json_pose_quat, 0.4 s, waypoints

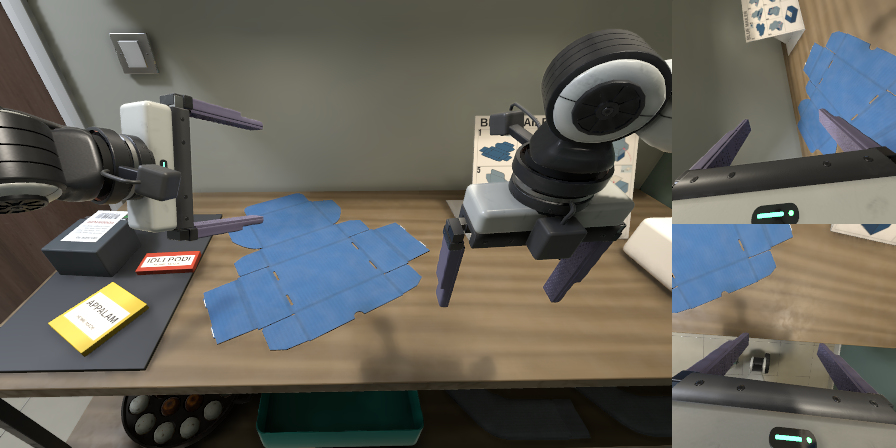R 423 -202 179, 14 -10 -99, 0 -99 10, 128. L 560 138 276, 79 -45 -43, -47 2 -88, 128. Base. Head 1 36. Camera 157 2 482, 80 2 -59, 2 -100 0
{"right": {"position": [0.423, -0.202, 0.179], "rotation": [0.052, 0.996, 0.002, 0.069], "gripper": 0.128}, "left": {"position": [0.560, 0.138, 0.276], "rotation": [0.217, -0.503, 0.679, -0.488], "gripper": 0.128}, "base": [0.000, 0.000, 0.000], "head": [0.024, 0.637]}

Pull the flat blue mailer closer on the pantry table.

{"left": {"position": [0.546, 0.163, 0.227], "rotation": [0.090, -0.776, 0.491, -0.386]}}
